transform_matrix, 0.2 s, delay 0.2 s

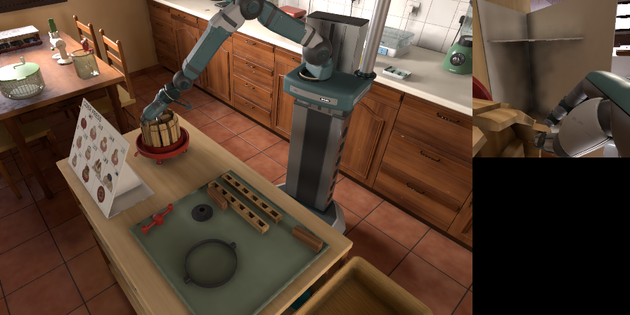R 613 -443 1012, 5 -66 -75, 100 8 0, 0, tips 15 36 124, 16 56 125, 7 45 64. Base. Camera 1251 532 1715, -61 -49 -63, -61 79 -2
matrix: -0.062 0.997 0.049 0.613 0.744 0.079 -0.664 -0.443 -0.665 -0.005 -0.747 1.012; gripper: 0.000; thumb: 0.015 0.036 0.124; index: 0.016 0.056 0.125; middle: 0.007 0.045 0.064
base: 0.000 0.000 0.000

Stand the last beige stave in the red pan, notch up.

matrix: -0.063 0.997 0.050 0.613 0.745 0.080 -0.663 -0.443 -0.665 -0.005 -0.747 1.002; thumb: 0.016 0.041 0.123; index: 0.017 0.050 0.123; middle: 0.007 0.044 0.065
